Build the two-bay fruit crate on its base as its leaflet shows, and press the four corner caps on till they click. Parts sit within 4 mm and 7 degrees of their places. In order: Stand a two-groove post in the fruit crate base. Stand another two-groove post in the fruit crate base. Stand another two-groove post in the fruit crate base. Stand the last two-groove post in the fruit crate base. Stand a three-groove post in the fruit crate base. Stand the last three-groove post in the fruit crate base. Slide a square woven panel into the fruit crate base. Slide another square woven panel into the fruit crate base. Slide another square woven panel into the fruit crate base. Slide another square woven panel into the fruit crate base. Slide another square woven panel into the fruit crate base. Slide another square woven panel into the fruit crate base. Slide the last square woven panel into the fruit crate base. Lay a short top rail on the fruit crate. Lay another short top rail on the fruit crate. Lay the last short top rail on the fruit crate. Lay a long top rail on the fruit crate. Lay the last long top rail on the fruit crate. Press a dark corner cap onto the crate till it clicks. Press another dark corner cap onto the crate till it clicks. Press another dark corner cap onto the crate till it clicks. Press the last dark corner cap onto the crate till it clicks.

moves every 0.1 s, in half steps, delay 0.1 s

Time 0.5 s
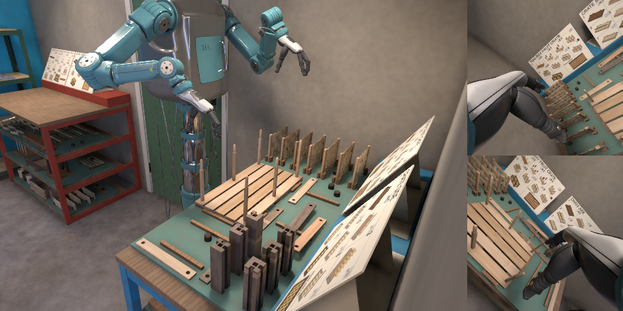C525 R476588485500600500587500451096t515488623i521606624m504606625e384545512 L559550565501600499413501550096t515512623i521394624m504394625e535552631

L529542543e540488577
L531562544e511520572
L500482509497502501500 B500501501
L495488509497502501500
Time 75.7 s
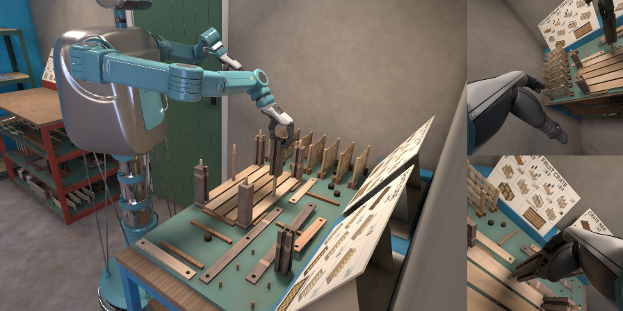C525 R542602493499600502580501440024t515527624i521565625m504566625e468543457 L501573592500600500401500513096t515512623i521394624m504394625e451550660

R500584500e495542518
R499568502
R499548502
R499530502
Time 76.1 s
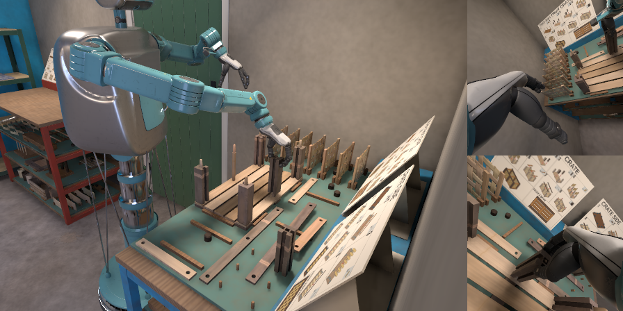C525 R541619493499600502580502440024t515527624i521565625m504566625e467552461 L501573592500600500401500513096t515512623i521394624m504394625e451550660

R499516502
R499508502
hold
hold
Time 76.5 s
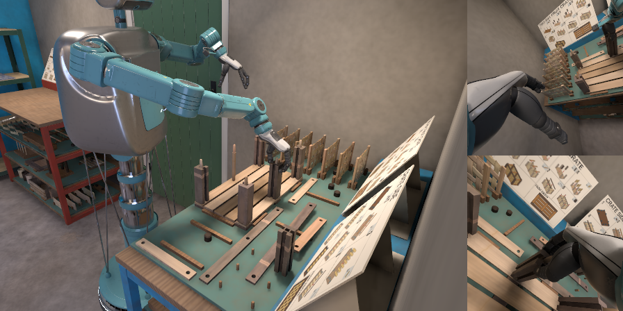C525 R541623493500600502580501440023t515527624i521565625m504566625e467554462 L501573592500600500401500513096t515512623i521394624m504394625e451550660

Rt501505499i500496499m500499500
Rt501500500i500499500m500499500
Rt500499500i500501500m500501500
Rt500498500i500502500m500502500
Rt500497500i500502500m500503500
Rt500496500i500503500m500503500
R500502500t501488501i500509500m500508500
Rt501486501
Rt501484501m500506500
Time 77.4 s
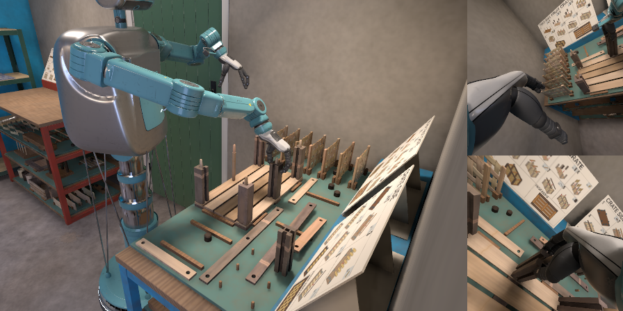C525 R542624493500600502580501440028t514526623i522570626m504570625e467554462 L501573592500600500401500513096t515512623i521394624m504394625e451550660

Rt501484501
Rt501485501
Rt500500501
R501488498t499504500i500502500m500502500
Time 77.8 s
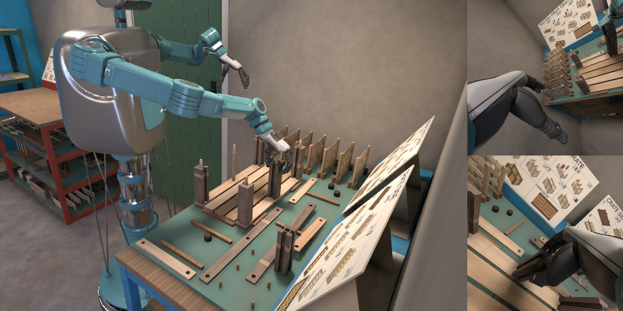C525 R541624493499600502580502440053t516509624i522577626m504577625e467554462 L501573592500600500401500513096t515512623i521394624m504394625e451550660

R501468498t499505500
R499442497
R497420494
R488418473t500501500e496452452
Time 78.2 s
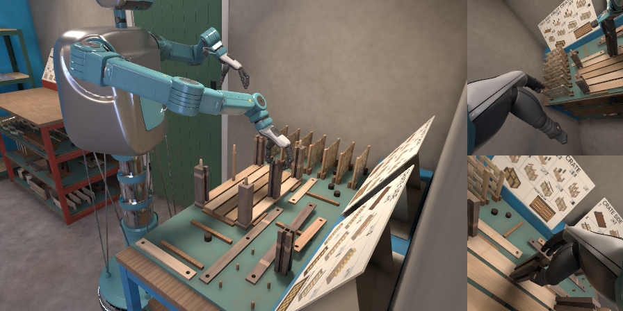C525 R541618493500600502580501440050t515513625i522578626m504579625e467552460 L501573592500600500401500513096t515512623i521394624m504394625e451550660

R473432442e484456425
R458460413e468470405
R453484399e454486400
R453504395e448496408
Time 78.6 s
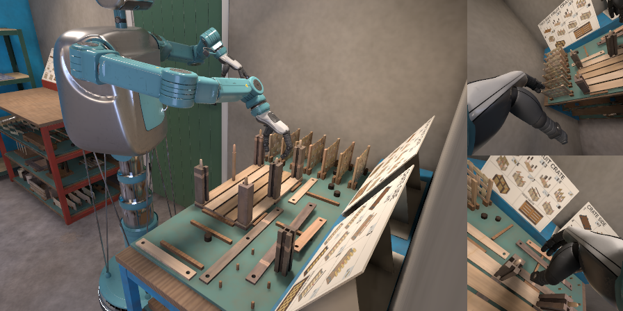C525 R538604485500600502580501440050t515514625i522579626m504579625e463543446 L501573592500600500401500513096t515512623i521394624m504394625e451550660

R458512393e445498417
R466516391499502502500e441496425
R477516387
R492516386
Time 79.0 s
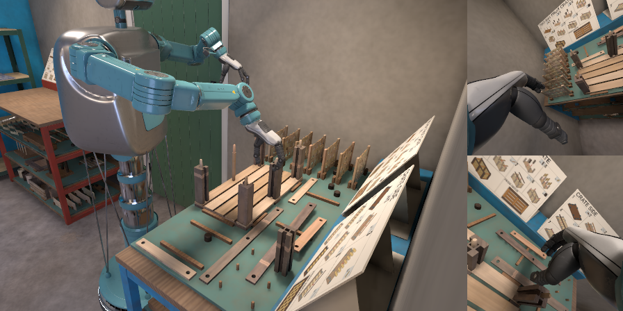C525 R528605463500600502580501440050t515514625i522579626m504579625e452542428 L501573592500600500401500513096t515512623i521394624m504394625e451550660

R503514386
R516514388498500499500
R526514389e484500487
R532516392e495500497
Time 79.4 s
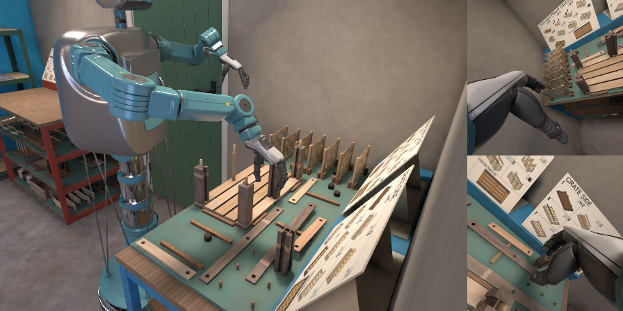C525 R527608437499600501580501440050t515514625i522579625m504579625e443543420 L501573592500600500401500513096t515512623i521394624m504394625e451550660

R531518396e504506505
R529522409e509512512
R525526425498502499500
R519528444
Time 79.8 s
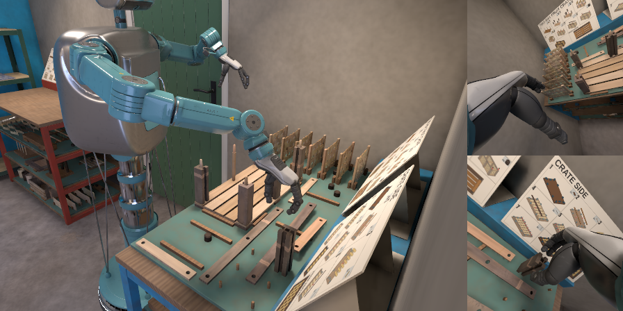C525 R533612415499600501580501440050t515514625i522579626m504579625e443544421 L501573592500600500401500513096t515512623i521394624m504394625e451550660

R511532467
R507526483
hold
hold
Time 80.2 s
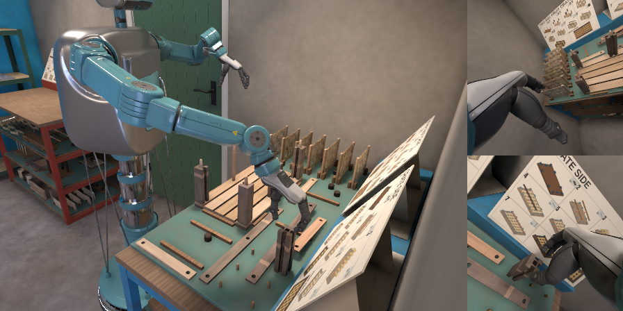C525 R536618407500600500579501439050t515514625i522579625m504579625e447548424 L501573592500600500401500513096t515512623i521394624m504394625e451550660

hold
hold
R502510501
R502522501
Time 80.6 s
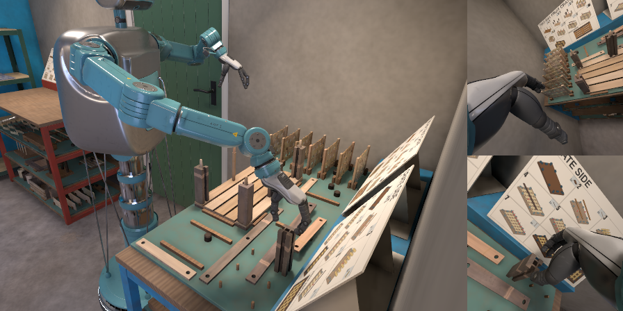C525 R536618407500600500579500439050t515514625i522579626m504579625e447548424 L501573592500600500401500513096t515512623i521394624m504394625e451550660

R503532504
R502534501t500503500i500498500m500498500
R502530501t500504500m500499500
R500524500t500502500m500498500
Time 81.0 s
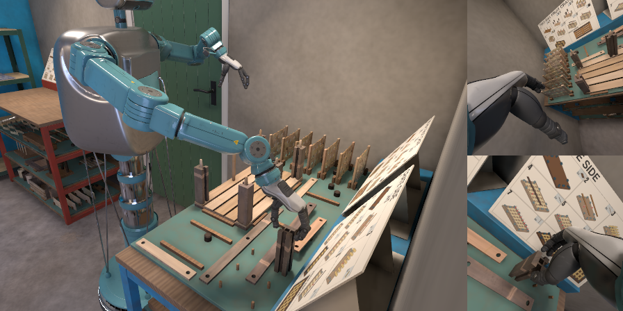C525 R536624407500600500579500439049t515514625i522578626m504579625e448551427 L501573592500600500401500513096t515512623i521394624m504394625e451550660

R500516500t500503499i499497499
R500510500t500500499i499500500
Ri500501500
Rt500499500
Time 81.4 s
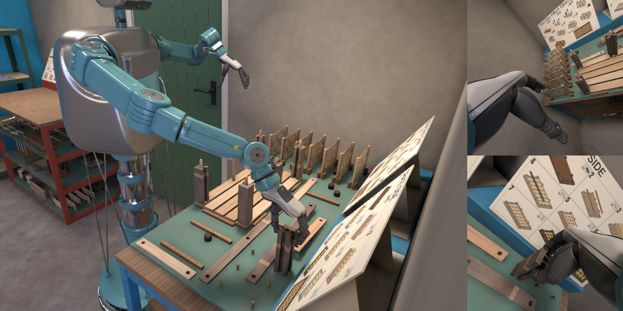C525 R536628407500600500579500439044t515518624i521576625m504577625e449554429 L501573592500600500401500513096t515512623i521394624m504394625e451550660

hold
Rt500504500i500495500m500496500
hold
Rt500504500i500495500m500496500
Rt500503500i500495500m500496500
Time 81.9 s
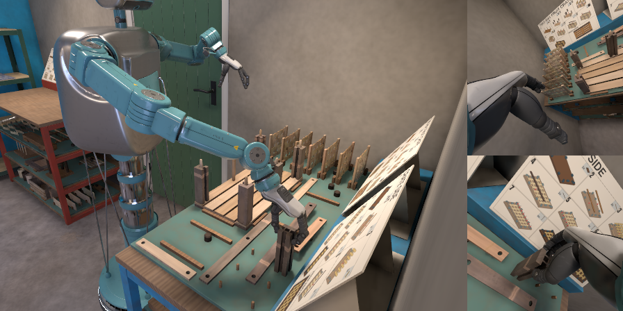C525 R537628407500600500579500439038t515520624i521573625m504574625e449554429 L501573592500600500401500513096t515512623i521394624m504394625e451550660

Rt500503500i500495500m500496500
Rt500503500i500495500m500496500
Rt500498500i500501500m500496500
Ri500501500m500496500
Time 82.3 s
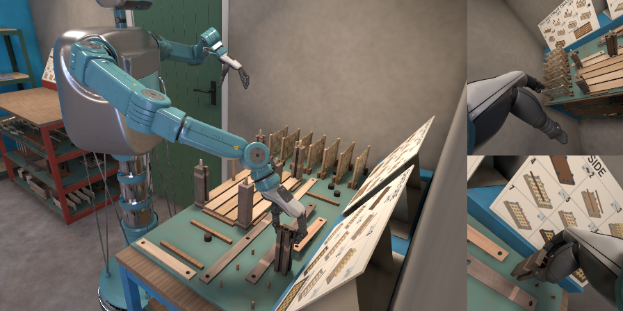C525 R537628407500600500579500439032t515522624i521568626m504569625e449554429 L501573592500600500401500513096t515512623i521394624m504394625e451550660

Rt500502500i500498500m500501500
Rt501508499i500494499m500501500
Rt501513498i500492498m500499499
Rt501512498i499492498m500497499
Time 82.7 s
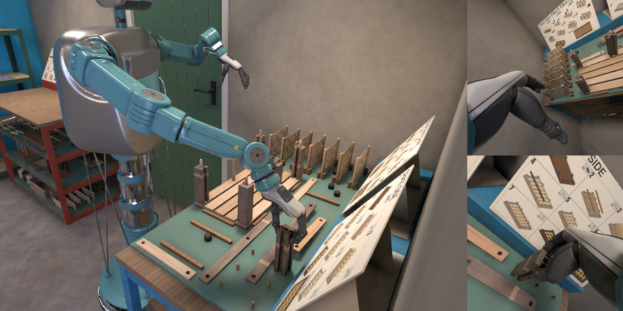C525 R536628407500600500579500439030t515523624i521568626m504569625e449554429 L501573592500600500401500513096t515512623i521394624m504394625e451550660

R500490500i499491498m500496499
R500472500t501511498
R500450512500498500500
R501436532500494500500
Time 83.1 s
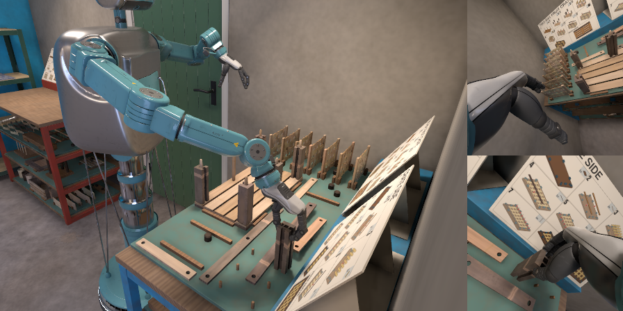C525 R537626407500600500579500439028t515524624i521567625m504567625e448553428 L501573592500600500401500513096t515512623i521394624m504394625e451550660

R500436559500486500500e487460474
R501442578500476500500e488462480
R499450590500466500500e492472485
R499456593502462501500e496478491
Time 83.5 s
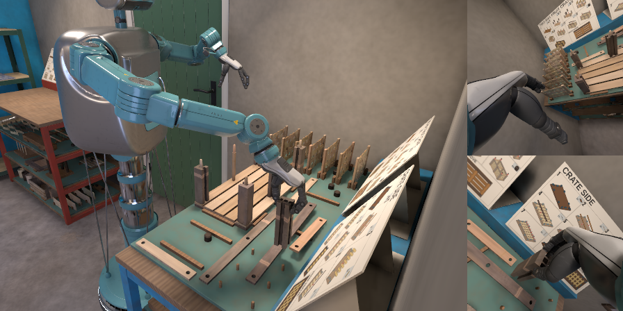C525 R537612420500600500586499450028t515524624i521567625m504567625e446545423 L501573592500600500401500513096t515512623i521394624m504394625e451550660

R499460593502462501500
R498462595500462500500
R498462595500462500500
R497462594502460501500
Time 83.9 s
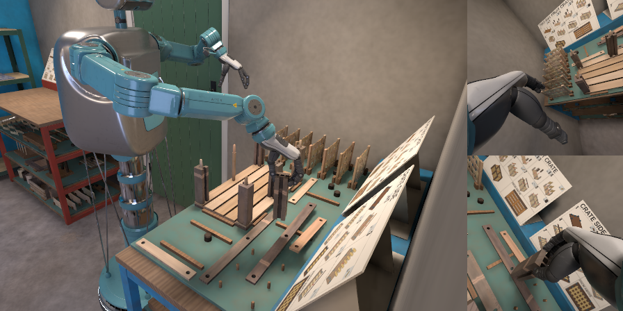C525 R537605437500600500596499472027t515524624i521567625m504567625e445541421 L501573592500600500401500513096t515512623i521394624m504394625e451550660

R492462594502460501500
R485464594502462501500e510480507
R480464591500462500500
R474464590500462500500
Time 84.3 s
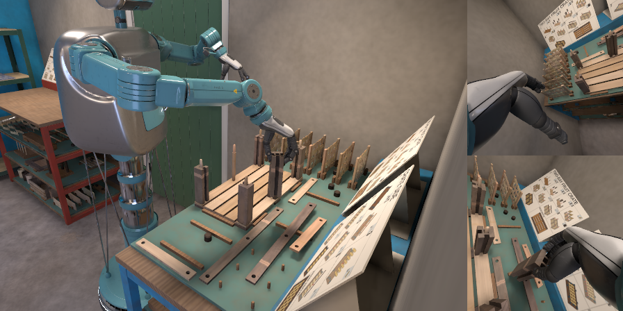C525 R535597457500600500600500499027t515524624i521567625m504567625e447539423 L501573592500600500401500513096t515512623i521394624m504394625e451550660

R467466589500462500500
R463466589502462501500
R458468586502462501500
R455468583500462500500e508482507
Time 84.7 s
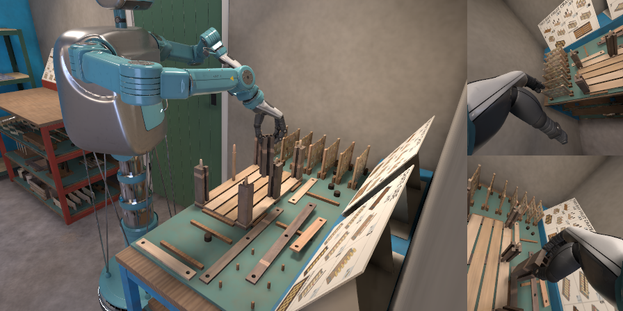C525 R528589478501600500595500530027t515524624i521567625m504567625e448536424 L501573592500600500401500513096t515512623i521394624m504394625e451550660

R451468581500460500500e512480511
R451468582501460503500
R450468584501462503500
R451468582500462500500
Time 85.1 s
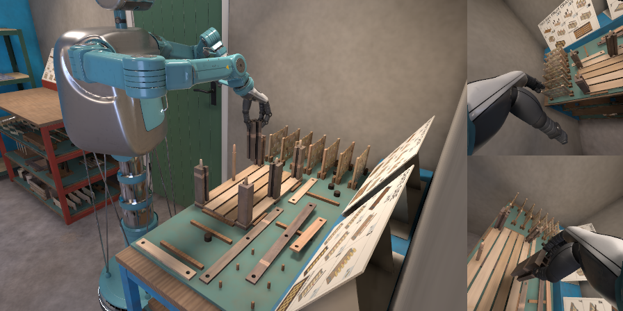C525 R518582495500600500583500555027t515524624i521567625m504567625e450532426 L501573592500600500401500513096t515512623i521394624m504394625e451550660

R452470583500462500500
R453474582502466501500
R454482575502472501500e522486530
R460490565500480500500
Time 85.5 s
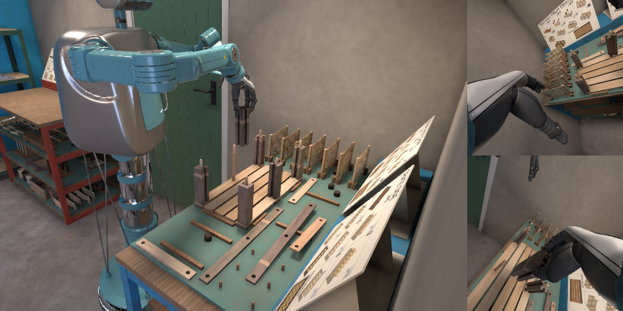C525 R509577510500600500568500573027t515524624i521567625m504567625e455530431 L501573592500600500401500513096t515512623i521394624m504394625e451550660

R470502550500488500500
R481516531
R491518516
R496510507
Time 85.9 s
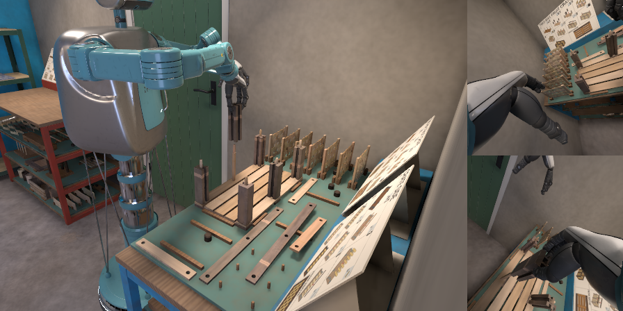C525 R503578521500600500561500579027t515524624i521567625m504567625e458529436 L501573592500600500401500513096t515512623i521394624m504394625e451550660

hold
hold
hold
R504502502498496504500
R504504505499494506500
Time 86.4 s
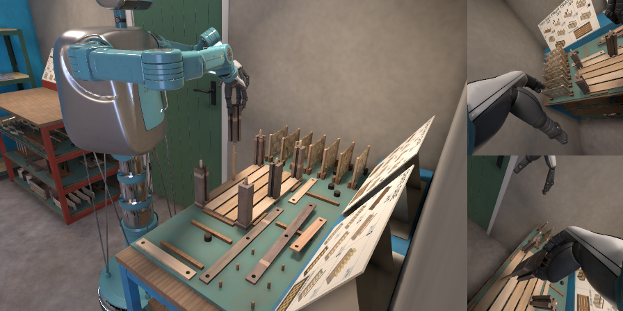C525 R503579522500600500561500579027t515524624i521567625m504567625e459530436 L501573592500600500401500513096t515512623i521394624m504394625e451550660

R502508505
R501512503499498502500
R500516500
R500520500
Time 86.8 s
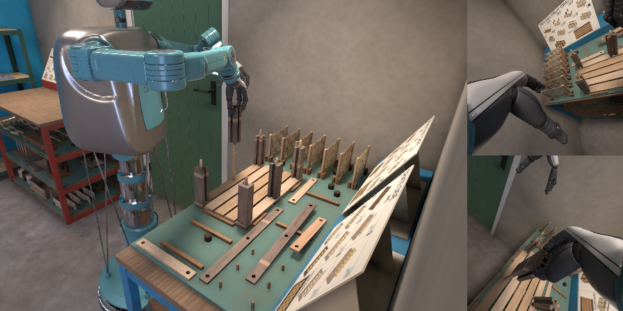C525 R503580523497600499558502581027t515524624i521567625m504567625e460531438 L501573592500600500401500513096t515512623i521394624m504394625e451550660

R500526500
R500530500
R500532500
R500532500
